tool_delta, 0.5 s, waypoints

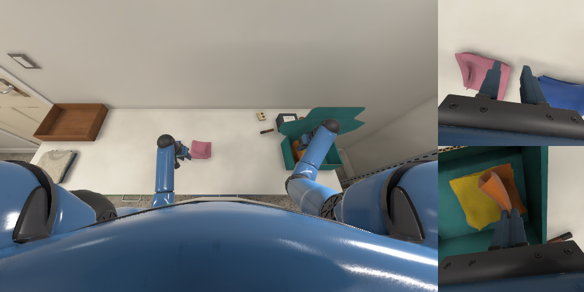R 473 763 375, -10 100 2, -100 -10 0, 4. L -193 799 330, 21 98 7, -98 21 1, 34. Base. Head 0 63. Camera 872, 0 89 46, 100 0 0

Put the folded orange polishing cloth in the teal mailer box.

R500452536490501500502 L500500500 B500500500
